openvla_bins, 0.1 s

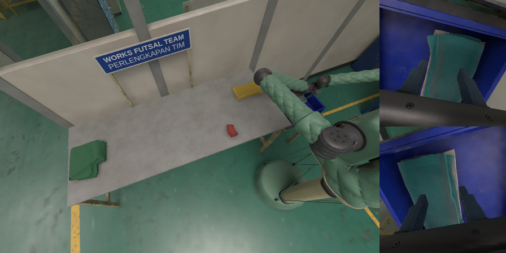R 1088 -300 1533, 3 32 95, 34 89 -31, 52. L 942 -247 1521, 4 32 95, -34 -89 32, 52. Base. Camera 2160, -9 -46 -88

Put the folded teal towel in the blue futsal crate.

129 132 136 128 128 128 121 131 131 136 130 128 130 120 128 128 128
